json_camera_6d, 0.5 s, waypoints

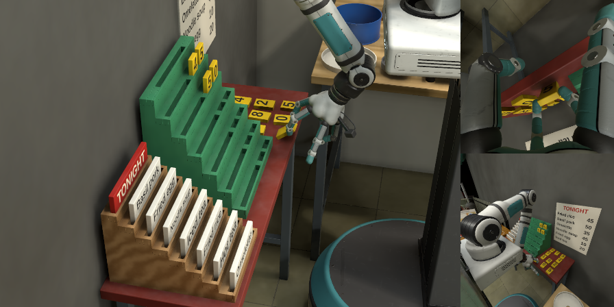R 201 -55 2097, -52 61 59, -82 -56 -14, 73, tips 0 -44 147, 106 -35 135, 27 37 146, -27 36 147, -107 -34 134. Base. Camera 1191, -1 -82 -58
{"arm": {"position": [0.201, -0.055, 2.097], "rotation": [-0.241, 0.560, -0.793, -0.819, -0.556, -0.143], "gripper": 0.073, "thumb": [0.000, -0.044, 0.147], "index": [0.106, -0.035, 0.135], "middle": [0.027, 0.037, 0.146], "ring": [-0.027, 0.036, 0.147], "little": [-0.107, -0.034, 0.134]}, "base": [0.000, 0.000, 0.000]}

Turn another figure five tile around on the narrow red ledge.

{"arm": {"position": [0.171, -0.067, 2.097], "rotation": [-0.241, 0.560, -0.793, -0.818, -0.556, -0.144], "gripper": 0.072, "thumb": [0.000, -0.044, 0.147], "index": [0.111, -0.036, 0.131], "middle": [0.027, 0.037, 0.146], "ring": [-0.026, 0.035, 0.147], "little": [-0.111, -0.036, 0.131]}, "base": [0.000, 0.000, 0.000]}
